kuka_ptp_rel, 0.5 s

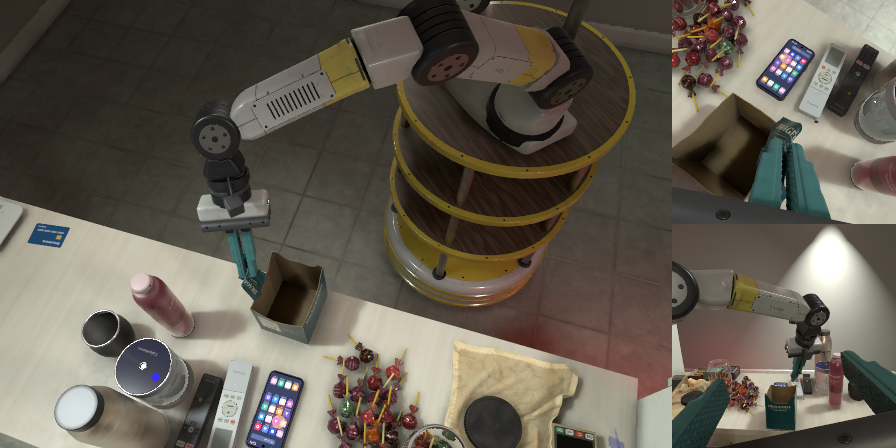R joints 31 -16 -4 144 84 78 35, 436 -118 425, 64 77 -7, 76 -61 20, 110. L joints -2 48 7 59 135 -71 87, 790 241 209, 18 44 -88, 92 -38 0, 7. Camera 786 671 1042, -18 -46 -87, -89 45 -5

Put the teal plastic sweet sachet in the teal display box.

R: PTP_REL {A1 -0.05, A2 0.07, A3 0.06, A4 -0.03, A5 0.05, A6 -0.05, A7 -0.01}
L: PTP_REL {A1 6.01, A2 -6.29, A3 2.01, A4 9.58, A5 2.86, A6 4.74, A7 -3.52}
L: GRIP(4.3)
